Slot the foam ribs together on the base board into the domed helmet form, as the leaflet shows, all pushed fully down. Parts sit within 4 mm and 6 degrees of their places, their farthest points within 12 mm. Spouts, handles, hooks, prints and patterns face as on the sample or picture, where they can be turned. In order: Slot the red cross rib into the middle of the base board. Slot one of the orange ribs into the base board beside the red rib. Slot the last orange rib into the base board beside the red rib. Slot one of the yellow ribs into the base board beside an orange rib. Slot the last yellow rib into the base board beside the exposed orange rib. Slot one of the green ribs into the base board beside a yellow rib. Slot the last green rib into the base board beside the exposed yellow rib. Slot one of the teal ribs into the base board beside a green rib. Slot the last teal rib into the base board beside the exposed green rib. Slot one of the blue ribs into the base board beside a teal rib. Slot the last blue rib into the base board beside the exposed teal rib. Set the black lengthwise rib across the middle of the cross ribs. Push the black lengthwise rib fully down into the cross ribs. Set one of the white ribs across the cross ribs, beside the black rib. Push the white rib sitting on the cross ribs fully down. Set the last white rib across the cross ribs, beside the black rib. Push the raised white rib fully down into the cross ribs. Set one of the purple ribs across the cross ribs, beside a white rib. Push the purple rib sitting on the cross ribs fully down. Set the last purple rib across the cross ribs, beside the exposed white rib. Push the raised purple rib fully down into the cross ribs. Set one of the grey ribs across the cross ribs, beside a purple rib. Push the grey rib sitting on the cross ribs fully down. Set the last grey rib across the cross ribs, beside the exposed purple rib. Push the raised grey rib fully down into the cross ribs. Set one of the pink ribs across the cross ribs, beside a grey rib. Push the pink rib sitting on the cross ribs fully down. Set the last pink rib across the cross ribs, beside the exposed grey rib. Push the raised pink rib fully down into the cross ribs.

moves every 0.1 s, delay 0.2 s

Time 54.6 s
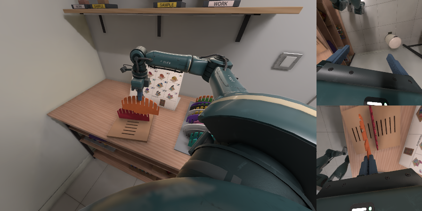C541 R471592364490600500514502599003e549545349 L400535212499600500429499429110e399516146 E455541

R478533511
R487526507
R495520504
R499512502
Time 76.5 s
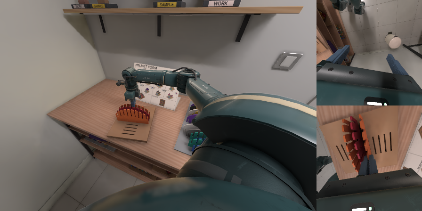C541 R459616381494600500513501599003e531554348 L400535212499600500429499429110e399516145 E455541

hold
R500499500
R500496500
R501493500
R502489500500500502500
R502488499500500503500
R502491499
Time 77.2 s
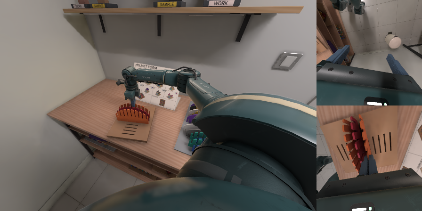C541 R460614381493600500513501599003e532554348 L400535212499600500429500429110e399515145 E455541

R502495500500500502500
hold
hold
R500500500
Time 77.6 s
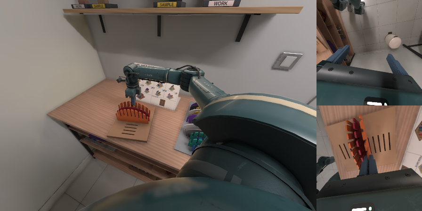C541 R460611381490599500513501599003e535553349 L400535212499600500429499429110e399516145 E455541

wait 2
R500504500
R500508500500499500500
R500509500
R500508500500500499500
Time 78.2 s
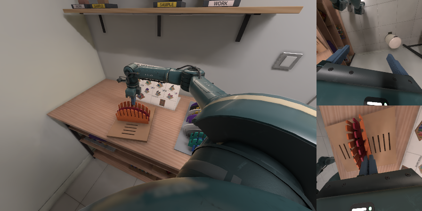C541 R460612381490599500513501599003e534553348 L400535212499600500429500429110e399516145 E455541

R501507500500500498500
R500506500500500496500
R497508500499500494500
R495509501499500493500
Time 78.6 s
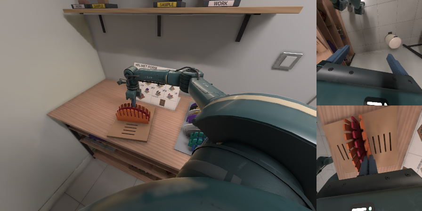C541 R460615381491600500512501599003e533554348 L400535212499600500429500429110e399516145 E455541

R496512500499500495500
R498512500499500497500
R500510499
R501508499
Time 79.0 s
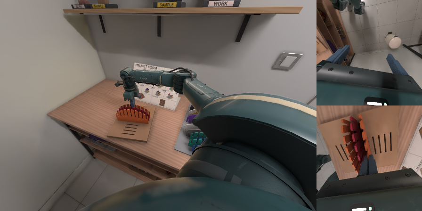C541 R458617381499600500513501599003e526555347 L400535212499600500429500429110e399516146 E455541

hold
hold
R501504500
R501501500500500500510
R500500500
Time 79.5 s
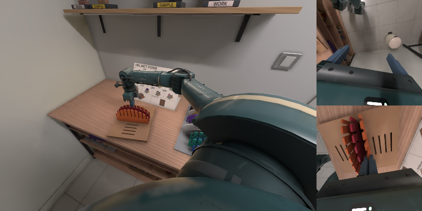C541 R458617381499600500513500599003e525555348 L400535212499600500429500429110e399516146 E455541

hold
R500499499
hold
hold
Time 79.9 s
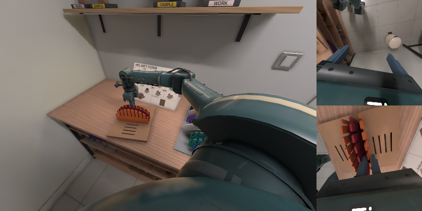C541 R458617381499600500513500599013e526555347 L400535212499600500429500429110e399515145 E455541

hold
R500493500
R501485500
R507476499
R516472498
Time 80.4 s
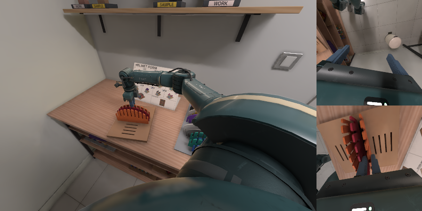C541 R458615381499600500513500599013e527554348 L400535212499600500429499429110e399515145 E455541

R532480497500502500500
R546492494499503500500
R553499493499503500500
R553499493500503500500
